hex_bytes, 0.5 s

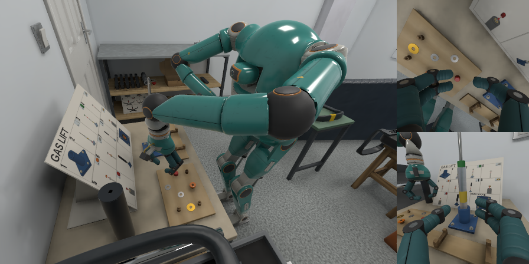R -58 431 684, -76 -2 -65, -65 1 76, 45, tips 0 -31 145, 12 31 147, -12 31 147. L -84 469 421, 3 100 4, -87 0 50, 32, tips 0 25 129, 12 -24 131, -12 -24 131. Base. Camera 559, 4 60 80, 100 -7 0

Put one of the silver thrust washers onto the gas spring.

800800800800800800A3E80080080080080080080080080088B6F39C37E48727DABF5800800800800800800800800800800800800
